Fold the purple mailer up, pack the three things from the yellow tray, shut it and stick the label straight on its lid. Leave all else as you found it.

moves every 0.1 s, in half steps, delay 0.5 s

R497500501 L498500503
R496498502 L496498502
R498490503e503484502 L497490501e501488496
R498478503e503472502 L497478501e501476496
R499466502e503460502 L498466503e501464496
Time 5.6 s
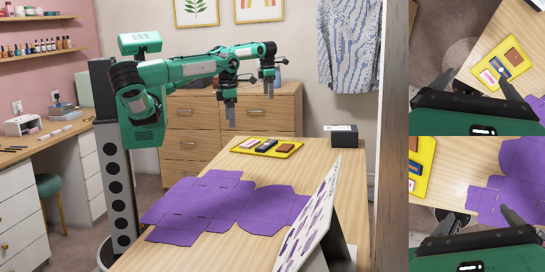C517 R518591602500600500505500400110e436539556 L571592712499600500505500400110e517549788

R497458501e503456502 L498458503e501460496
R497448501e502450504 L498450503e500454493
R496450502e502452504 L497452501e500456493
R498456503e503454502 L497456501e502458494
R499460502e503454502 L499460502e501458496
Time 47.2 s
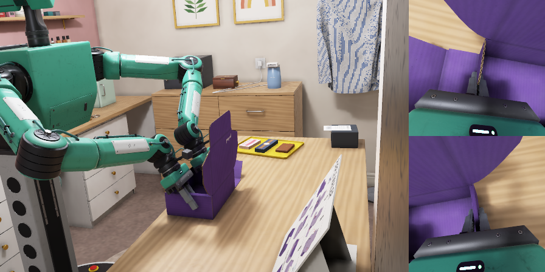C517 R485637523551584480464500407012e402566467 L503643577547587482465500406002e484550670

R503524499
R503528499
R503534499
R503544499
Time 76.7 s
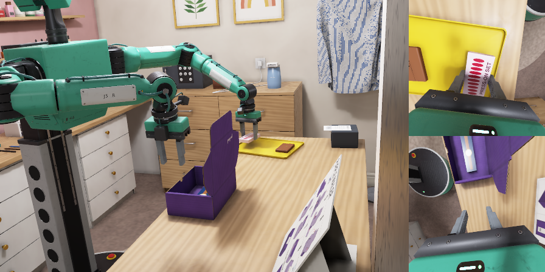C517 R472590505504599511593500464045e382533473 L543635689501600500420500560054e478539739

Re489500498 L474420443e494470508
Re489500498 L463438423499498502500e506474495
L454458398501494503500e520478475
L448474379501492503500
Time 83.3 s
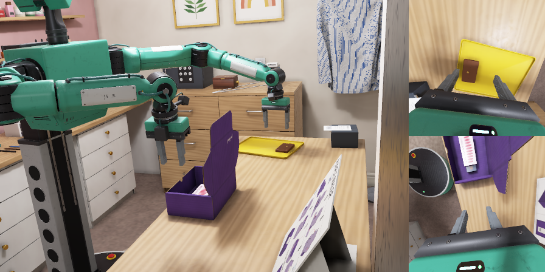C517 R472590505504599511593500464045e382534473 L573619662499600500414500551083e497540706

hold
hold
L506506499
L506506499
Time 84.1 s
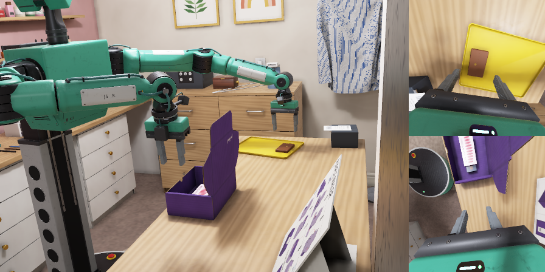C517 R472590504504599511593500464045e382534473 L580623666500600500414500551083e498544699

L499594502500500500497
L503574499
L503556499500500500497
L506542499
L504524501500500500497
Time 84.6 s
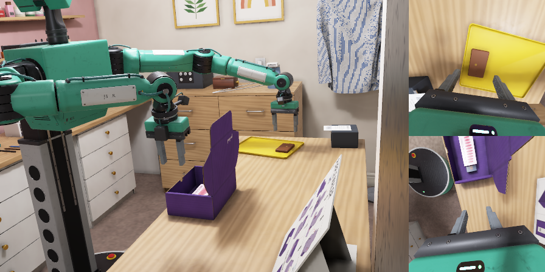C517 R472590505504599511593500464045e382534473 L579631666500600500414500551080e498548697

L504512501
L504506501500500500497
hold
L504504501500500500497
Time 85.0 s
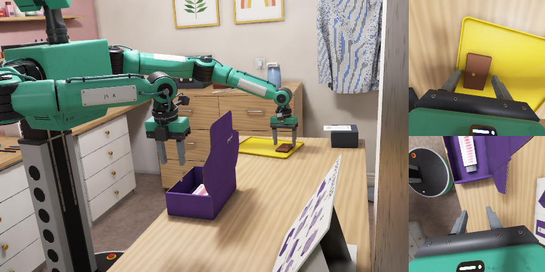C517 R472590505504599511593500464045e382534473 L579642665500600500414500551074e498555692

hold
L504504501500500500497
L504506501
L504506501500500500497
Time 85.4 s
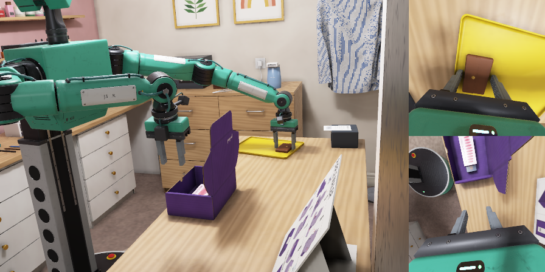C517 R472590505504599511593500464045e382534473 L579644665500600500414500551068e498556692

hold
L504506501499500502497
hold
L504506501500500500497
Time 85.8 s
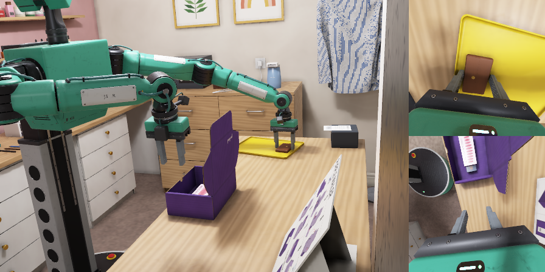C517 R472590505504599511593500464045e382534473 L579644665500600500414500551062e498556692

hold
hold
L504502501502500501497
L504488501
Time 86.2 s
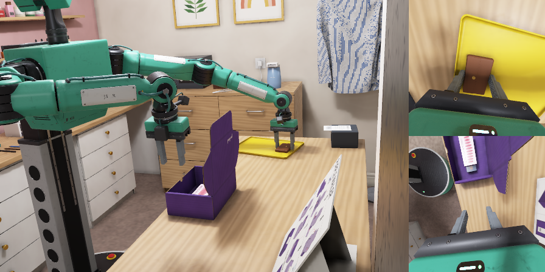C517 R472590505504599511593500464045e382534473 L579644666500600500414500551057e498556692

L504472501500500500500
L504464501
L506464502
L504480501
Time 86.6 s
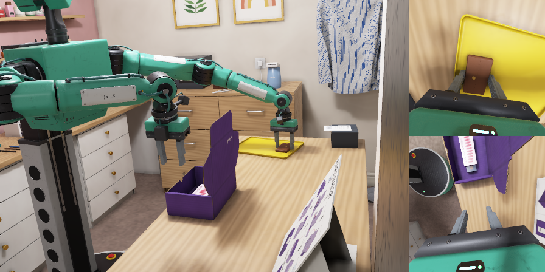C517 R472590505504599511593500464045e382534473 L579644666500600500414500551055e498556692

hold
L504504501
hold
L504504501
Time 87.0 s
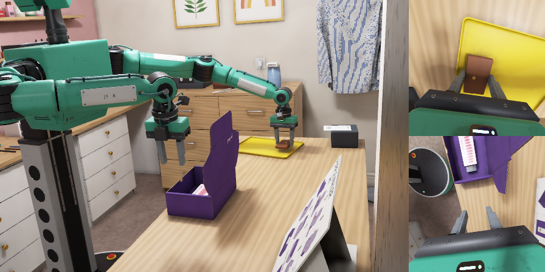C517 R472590505504599511593500464045e382534473 L579637665500600500414500551054e498551696

hold
hold
L503504502
hold
hold
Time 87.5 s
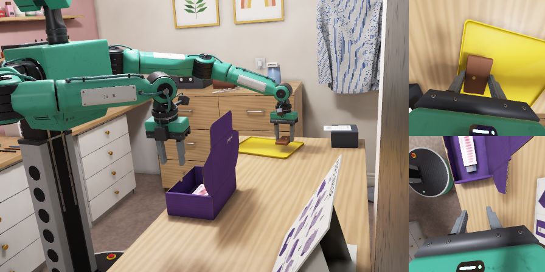C517 R472590505504599511593500464045e382534473 L579635665500600500414500551055e498550696

hold
L490466490e498458530
L473430479e495436553
L451422469e486430566
L431440455499498502500
L411458439
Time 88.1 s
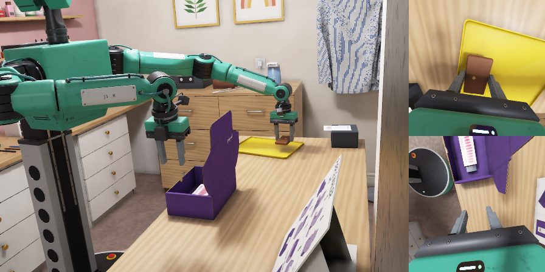C517 R472590505504599511593500464045e382534473 L579635666500600500414500551055e498550697

L395472423501496503500
L393488412499494502500
L399498406499494502500
L402504403501494503500
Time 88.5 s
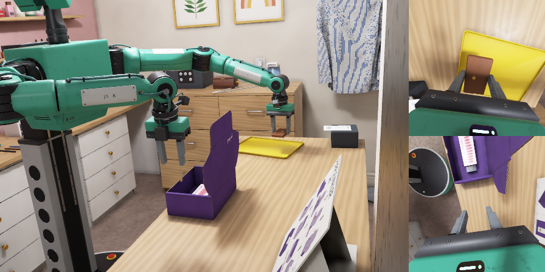C517 R472590505504599511593500464045e382533473 L569620659501600500414501550055e496539708

L402506399501494503500
L402506396499494502500
Re492500494 L405504395499492502500e520472436
L407504395499492502500e522466423
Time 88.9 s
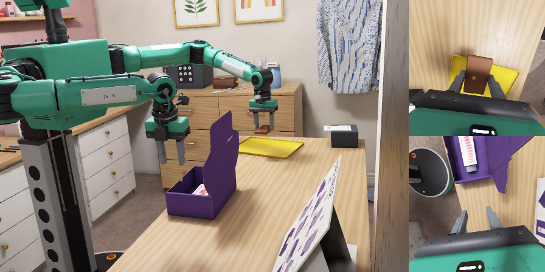C517 R472590504504599512593500464045e382533473 L550616644501600500412501548055e494535713

Re489498495 L410504391499494502500e520480414
L414506392501494503500
L421500389499494502500
L427506391499494502500e510502388
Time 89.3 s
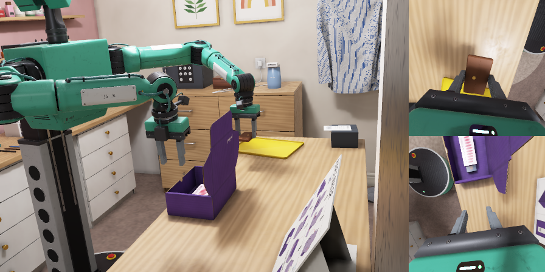C517 R472590505504599511593500464045e383533473 L526616620500600500410500543055e497534704

L435504387500496500500e504500381
L444502388500498500500e498504380
L451504391e490506381
L460514389e484508379
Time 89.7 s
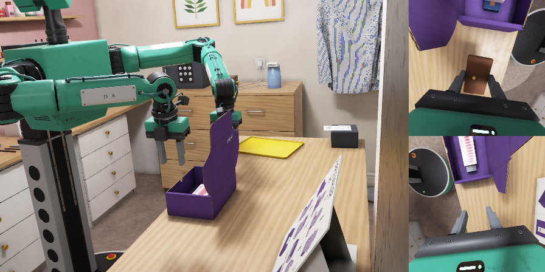C517 R472590504504599511593500464045e383533473 L510616600500600501408500539055e501533686

L464524390
L475536413
L483554440
L494568469
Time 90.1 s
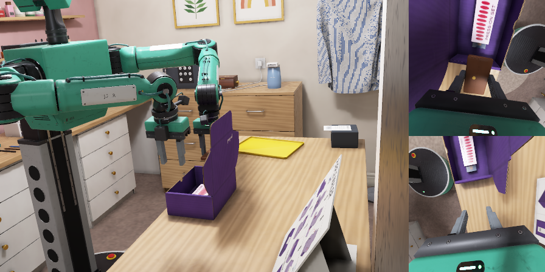C517 R472590504504599511593500464045e383533473 L495616573500600501407500536055e501534663

L499576487e485536463
L502562497
L503542499
L503522502
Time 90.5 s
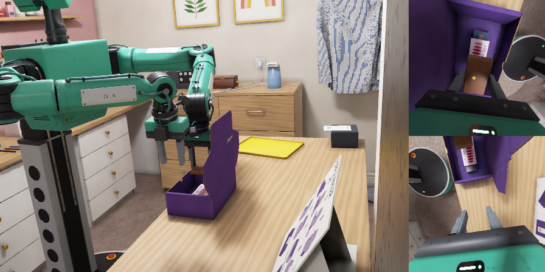C517 R472590504504599512593500464045e383533473 L489621555500600501407499536055e496540644

L504510501
hold
hold
L503504499
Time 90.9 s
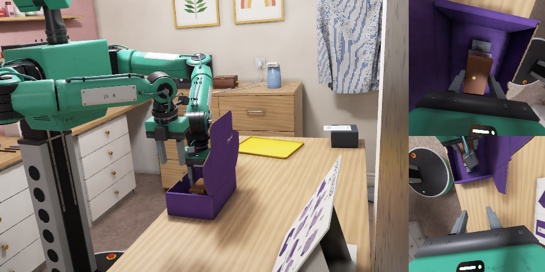C517 R472590505504599511593500464045e383533473 L488634552500600500407500537055e494547640

hold
hold
hold
hold
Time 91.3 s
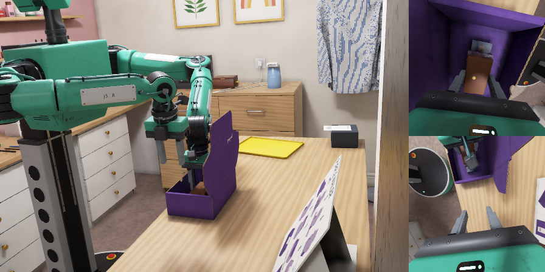C517 R472590505504599511593500464045e383533473 L488635552500600500407500537055e494548640

hold
hold
hold
L502504501500500500516
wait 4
L504478505
L503438514
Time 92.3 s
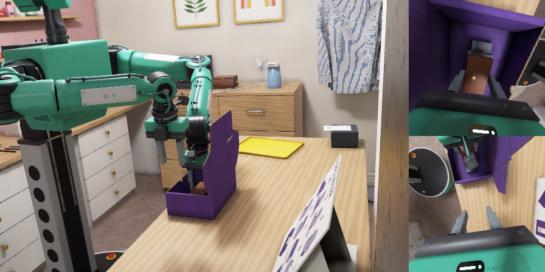C517 R472590504504599511593500464045e383533473 L488636552500600500407500537070e494547640

L505414521
L506412526499498502497
L514418536498498503500e514444539
Re488498496 L521422551495500504500e516444557
L527426563489502505497e516454582
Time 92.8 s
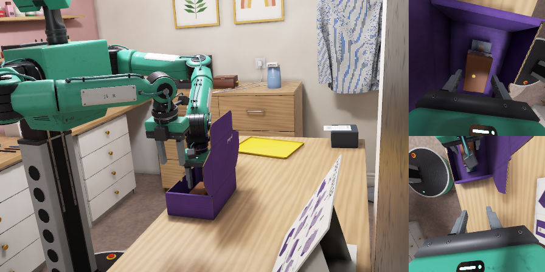C517 R472590504504599512593500464045e383533473 L488629553500600500407500536071e495544642

L532432573487500505500e514464592
L534436577488500506497
L537438577489500505500
R513496509 L545446572492500504497
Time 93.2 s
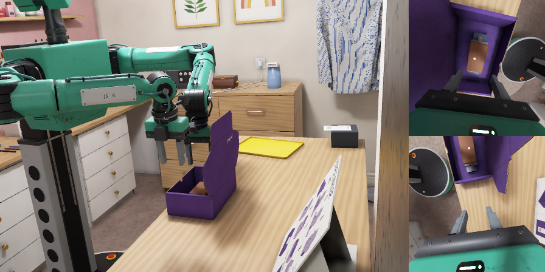C517 R472590504504599512593500464045e383533473 L491609562499600497407500536064e499533653

R534478521 L556446560
R558468528 L571458542499500502497e495474528
R578470525 L584474516
R586488509506500499500 L588494493498500503497
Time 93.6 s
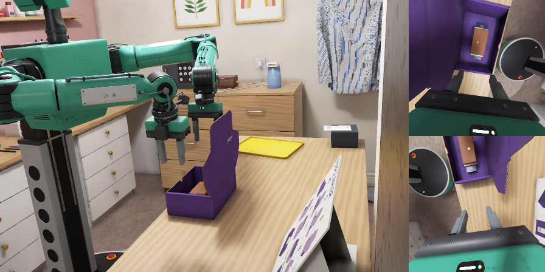C517 R472590505504599511593500464045e383533473 L497596576496599489407500536062e501527676

R586510489513502499500e549508531 L583514475494500508500
R561522482513502499500 L559522475493500507497
R528514490 L528512488
R506504499 L507502497498500499497
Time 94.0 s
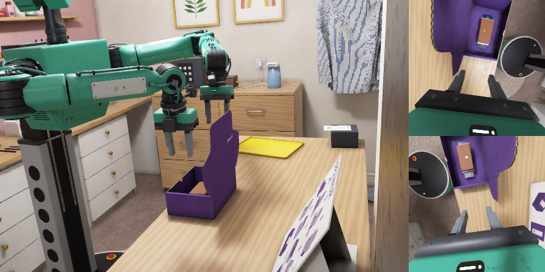C517 R484583510504599512593500464045e393532478 L513586585495599486407500536052e500524685

hold
L502504501
hold
hold
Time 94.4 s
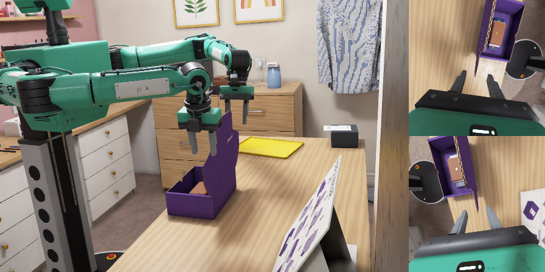C517 R495586507504598519593503464045e402534484 L523589581490598483407497536050e501529680

R506506499
L503504499
L503504499
hold
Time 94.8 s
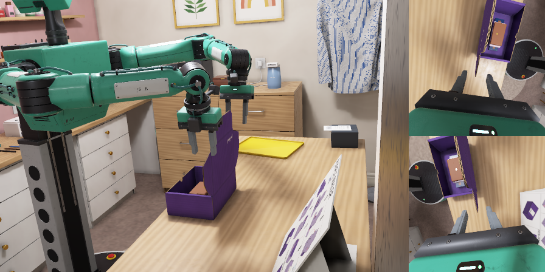C517 R494586507505598518593502464045e402534484 L522588581491598483407498536046e501528680

hold
R503532507 L499532497e501500488
R503560514499500497485 L496558492498500499484
R504568512 L494564491
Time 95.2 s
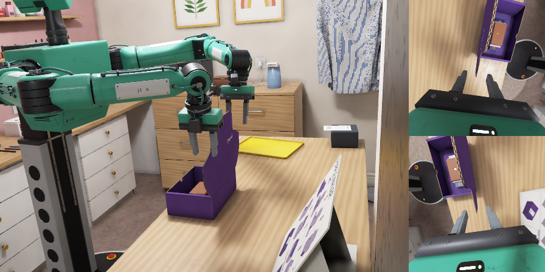C517 R494586507505598518593502464045e402534484 L522589581491598483407498536046e501529680

R504552508500500500471 L497552493501500498474
R504528505 L501528496
R502512504500500500485 L503512499500500500486
hold
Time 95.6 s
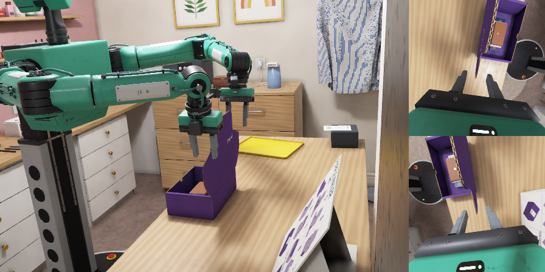C517 R494593508506598518593501464032e402536484 L521596580492598482407498536031e501530679

R502502501500502500500 L502502501500496500500
R497502505499522502500 L493502503500478500500
R490502508499544502500 L488502504500456500500
R485502511499554502500 L482502505500446500500e499480504
